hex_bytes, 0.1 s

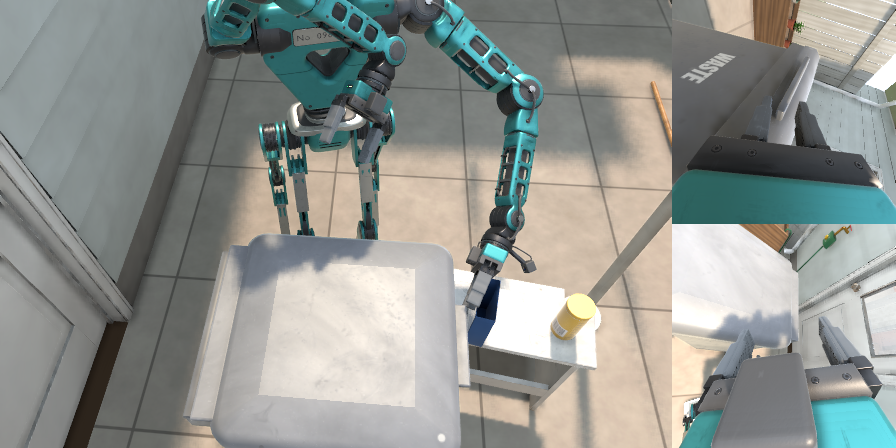R 6 797 734, -40 52 -75, -72 -68 -9, 94. L 277 1065 523, -45 27 -85, -3 -96 -29, 35. Camera 1919, -2 82 57, 100 2 0

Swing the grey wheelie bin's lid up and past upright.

800800800800800800000801802880800800800A1C
